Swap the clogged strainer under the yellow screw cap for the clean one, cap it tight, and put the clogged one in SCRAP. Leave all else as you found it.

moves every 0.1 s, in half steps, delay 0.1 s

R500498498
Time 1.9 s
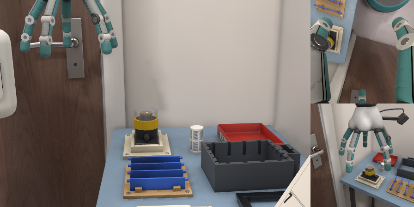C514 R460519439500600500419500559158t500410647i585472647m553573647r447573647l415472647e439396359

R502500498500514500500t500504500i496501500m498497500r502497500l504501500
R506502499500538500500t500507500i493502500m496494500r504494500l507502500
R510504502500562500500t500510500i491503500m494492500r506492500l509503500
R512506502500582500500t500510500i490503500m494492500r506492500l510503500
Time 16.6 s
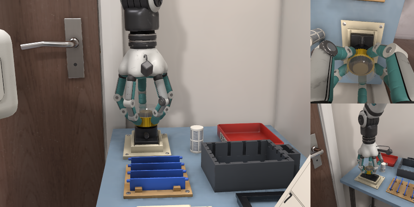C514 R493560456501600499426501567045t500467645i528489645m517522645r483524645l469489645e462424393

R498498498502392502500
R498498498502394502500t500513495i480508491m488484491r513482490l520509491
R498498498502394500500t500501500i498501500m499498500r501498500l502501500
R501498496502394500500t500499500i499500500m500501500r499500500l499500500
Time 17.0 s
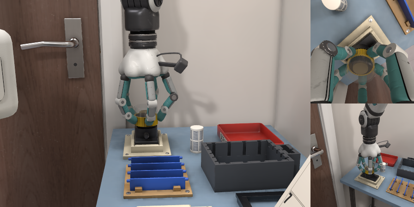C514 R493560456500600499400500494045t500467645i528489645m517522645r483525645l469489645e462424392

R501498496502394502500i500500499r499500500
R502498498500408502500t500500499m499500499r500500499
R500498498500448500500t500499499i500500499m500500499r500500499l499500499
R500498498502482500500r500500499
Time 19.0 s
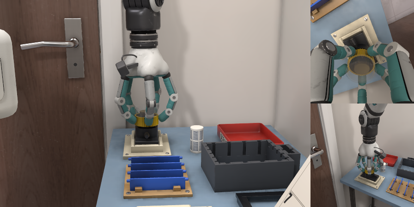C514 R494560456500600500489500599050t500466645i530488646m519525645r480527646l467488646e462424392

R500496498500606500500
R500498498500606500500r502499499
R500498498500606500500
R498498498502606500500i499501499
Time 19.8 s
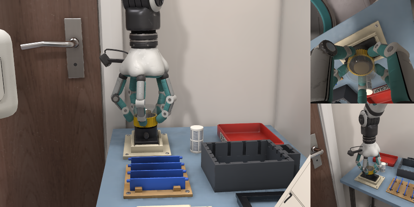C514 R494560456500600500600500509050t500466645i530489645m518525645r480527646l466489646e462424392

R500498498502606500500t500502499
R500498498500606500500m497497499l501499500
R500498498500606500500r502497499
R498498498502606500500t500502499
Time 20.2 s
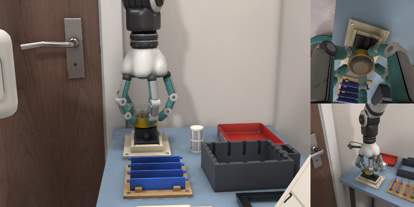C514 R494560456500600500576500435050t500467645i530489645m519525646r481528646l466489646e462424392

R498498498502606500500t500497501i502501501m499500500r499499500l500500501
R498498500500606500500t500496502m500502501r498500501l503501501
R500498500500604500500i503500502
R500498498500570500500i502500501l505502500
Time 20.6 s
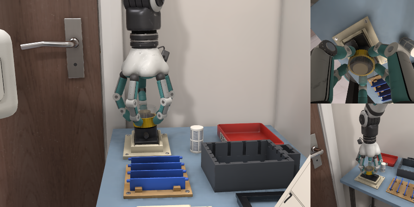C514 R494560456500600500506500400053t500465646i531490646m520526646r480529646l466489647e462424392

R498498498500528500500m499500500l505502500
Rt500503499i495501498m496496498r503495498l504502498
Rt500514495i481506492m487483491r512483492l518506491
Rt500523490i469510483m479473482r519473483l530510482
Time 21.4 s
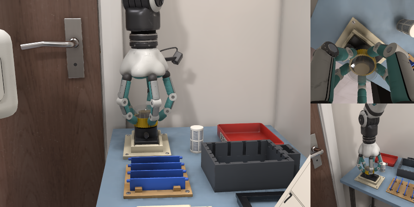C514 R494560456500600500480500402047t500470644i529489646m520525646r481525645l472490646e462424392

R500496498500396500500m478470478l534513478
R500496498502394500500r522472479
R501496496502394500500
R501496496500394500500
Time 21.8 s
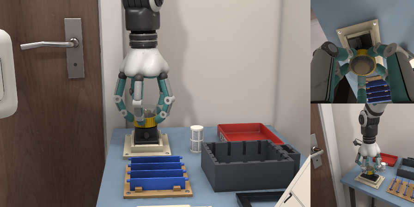C514 R494560456500600500550500414047t500470644i529490646m519526646r481525645l472489646e462424392

R500496498500394500500
R500498498502394500500
R502498498502394500500
R502496498500394500500r523473479l533514478
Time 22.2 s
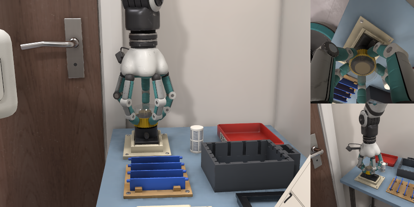C514 R494560456500600500597500476047t500470644i529490646m519525646r480525645l472489646e462423392

R502496498500394500500
R502496498502394500500
R502496498502394500500
R502498498502394500500
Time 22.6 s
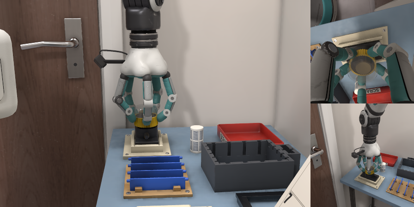C514 R494559455500600499585500553046t500470644i529490646m519525646r481525645l472490645e462423392

R502498500502394500500
R502496500502394500500
R502496500502394500500
R502498502502394500500
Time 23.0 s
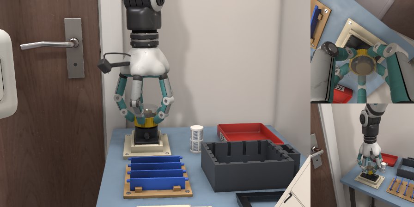C514 R494559455500600499522501598046t500470644i529489646m520525646r481525645l472490645e463423392

R502498502502394500500
R500498502502394500500
R500498502502396500500
R500498502502396500500
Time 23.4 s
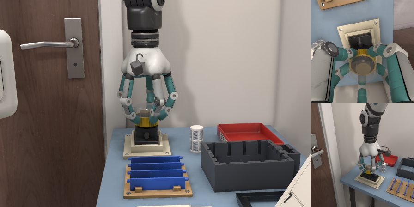C514 R494559456500600499445500584046t500470644i529489646m520525646r481525645l472490645e463424392

R500498502502394500500
R500498502502394500500
R498498502502394500500
R498498500502394500500
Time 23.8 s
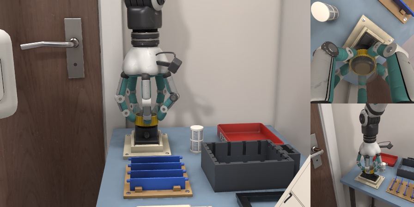C514 R495559456500600499402500520046t500470644i529489646m520525646r481525645l472490645e463424392

R498498500502394500500
R498496500502394500500
R498494500500398500500i466514478m478469478l533514479
R498488498500434500500
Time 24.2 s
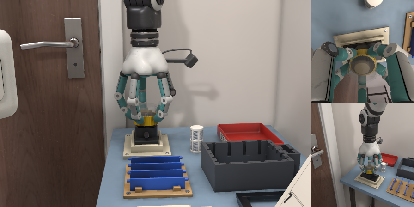C514 R494559456500600500418500443047t500470644i529489646m520525646r481525645l472490645e462424392

R498482498502476500500
R500484498
hold
hold
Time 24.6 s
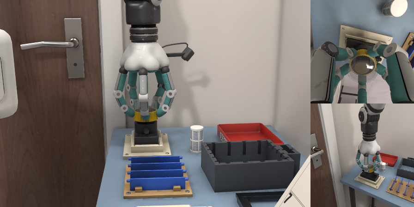C514 R494556456500600500438500422046t500470644i529489646m520525646r482525645l472491645e462422391

Ri467518478m480468478r521473481l533507480
Ri468520478l533505480
hold
Ri468521477r520473481
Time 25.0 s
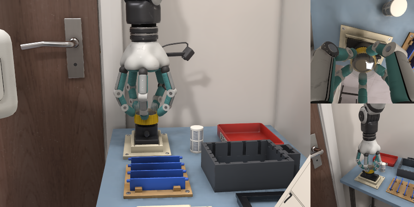C514 R494556457500600500437500422046t500470644i529486646m519527646r483525645l472493645e462422391

hold
R501500496i468522477m481467478r519473481l533506480
R501504496t500517492i471517482m484473483r516478486l527505485
R499504496t500506497i489507495m494488495r507491496l511502495
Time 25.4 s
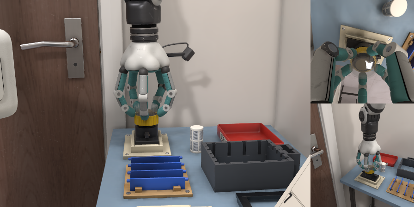C514 R494557456500600500437500422046t500470644i529487646m518527646r483525645l472493645e462422391

R499502496t500499500i500499500m500500501r501500500l500501500
Rm501500500r500501500l499500500
Ri500501500
R501500496t500499500i500501500m500500499r500500499l499500500
Rt500498500i502500500m501501500r499501500l498499500
Rt500497500i503500500m502502500r498502500l497499500
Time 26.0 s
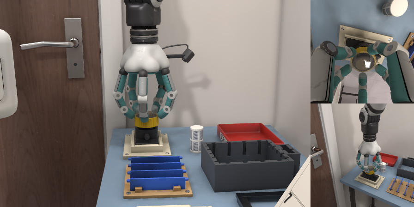C514 R494557456500600500437500422051t500468645i531486646m520529646r482527645l470492646e462422391

R501498496500504500500r498503500
R501498496500540500500i503500500l497499500
R501500496500580500500t500498501i503501500m501501500r498502501l496498501
R499502496500600500500t500497502r498502501l496497501
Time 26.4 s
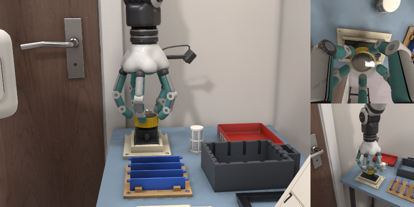C514 R494557456500600500423500437057t500465645i534486646m522531647r480530645l467491646e462422391

R499502496500606500500i502502500
R500500498500606500500t500498501
R500500498500606500500r499501500l499499500
R500500498500606500500t500499500
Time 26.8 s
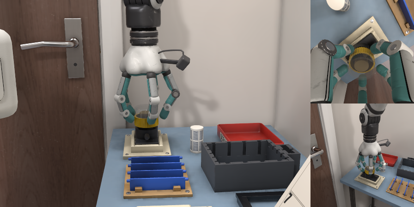C514 R494558456500600500401500510060t500462647i537488647m522531647r478531646l464489647e462423391

R501502496500606500500
R500500498500606500500
R500500498500606500500
R500500498500604500500
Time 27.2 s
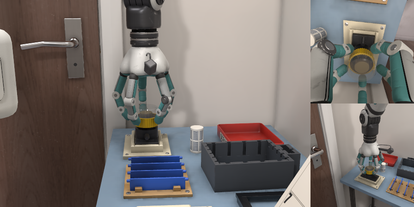C514 R494559456500600500438500579062t500461647i537488647m522531647r478532646l463488647e462423392

R501502496500604500500
R500500498500606498500
R500500498500606498500
R500500498502606500500
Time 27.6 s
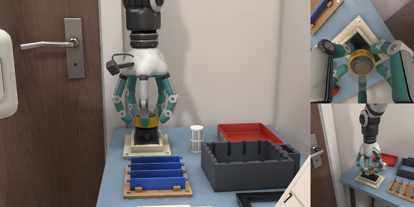C514 R494559456500600499513501599062t500461647i537488647m522531647r478532646l463488647e462423392

R501500496502606500500
R501498496500606500500
R500498498500606500500
R500498498500606500500
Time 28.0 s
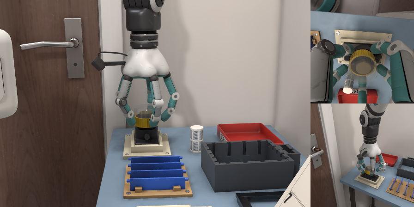C514 R494560456500600500580500560062t500461647i537488647m522531647r478532646l463488647e462423392

R500498498502606500500
R500498498502604500500
R500498498500604500500
R500498498500606500500
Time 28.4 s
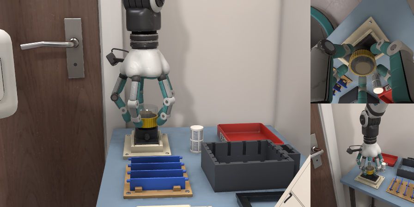C514 R494560456500600500599500485062t500461647i537488647m522531647r478532646l463488647e463423392

R500498498500606500500
R501496496500606500500
R501498496500606500500
R498498498500606500500m500499500r499500500
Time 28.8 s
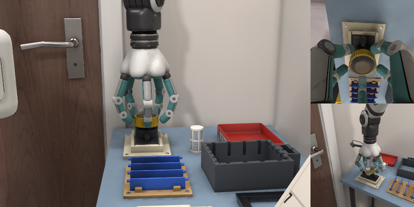C514 R494560456500600500558500418062t500461647i537488647m522531647r478532646l463488647e463424392

R498498498500606500500t500504500i497501500m498497500r501497500l503501500
R500498498500606498500t500505500i495502500m497496500r502496500l505501500
R500498498500582498500t500505500m497496500
R500498498500538500500t500505500i495502500m497496500r503497500l505501500
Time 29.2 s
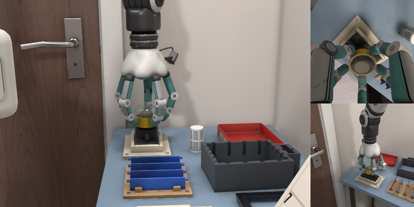C514 R494560456500600500484500401055t500465647i534489647m520528647r478529646l466489647e462424392

Rt500505500i495502500m497496500r503497500l505502500
Rt500502500i498501500m500500499r502497501
R499498496502500500500t500499500i501500500r502497501l500501500
Rt500511496i486505494m490486494r508489495l514504494
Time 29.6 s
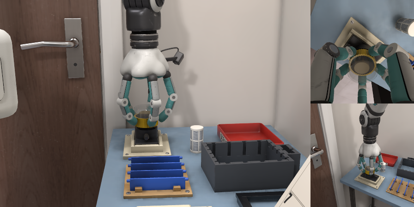C514 R494560456500600500475500403051t500468647i532490647m520528647r481527647l469490647e463424392

R500498498500500500500t500521490i471509485m482475486r516478486l527509486
Rt500529484i462512476m477468477r521470477l536512477
Rr521471478
Rt500527485m478468477r521472478
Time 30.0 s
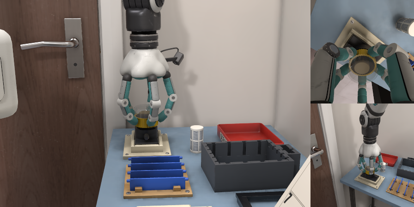C514 R494560456500600500475500403046t500470646i530490646m518526646r482525646l472491646e462424392

R501496496i464512477l534511478
R501494494l534510478
hold
hold
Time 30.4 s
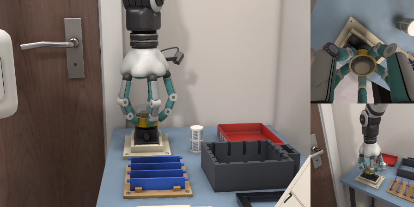C514 R494559455500600500475500403046t500470646i530490646m518526646r482525646l472491646e462423392

hold
R501496496500456500500
R499496496500412500500
R499498496500396500500
R499498496500394500500
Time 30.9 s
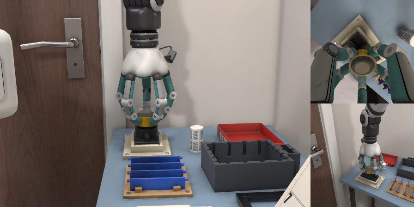C514 R494559455500600500507500400046t500470646i530490646m518526646r482525646l472490646e462423392

R501498496500394500500
R501498496500394500500
R501496494500394500500i464513477m479467477
R501496494500394500500
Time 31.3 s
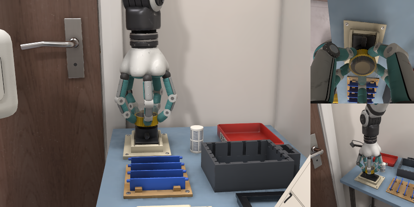C514 R494559455500600500576500435046t500470646i530490646m518526646r482525646l472490646e462423391

R501498496498394500500
R501498496498394500500
R501498496500394500500
R501496496500394500500
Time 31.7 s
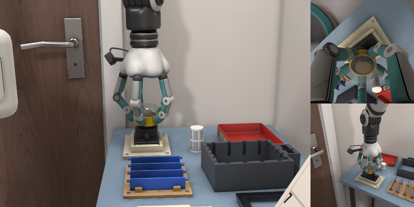C514 R494559455500600500600500509046t500470646i530490646m518526646r482525646l472491646e462423391

R501496496498394500500
R501498496498394500500
R503498496500394500500
R503496496500394500500t500526486m480467478r522472478l534510479
